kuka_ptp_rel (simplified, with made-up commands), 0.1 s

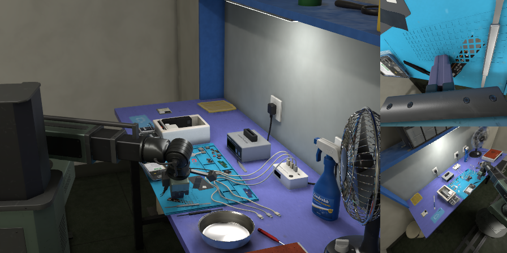R joints 110 56 56 21 -100 -24, -53 -474 17, 39 4 -92, -92 -9 -39, 0. Torso joints 475. Camera -1409 -453 762, 93 -4 -36, -5 -100 -1

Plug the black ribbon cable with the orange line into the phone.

PTP_REL {A1 0.06, A2 -0.1, A3 -0.1, A4 0.02, A5 -0.02, A6 -0.06}
GRIP(0.2)
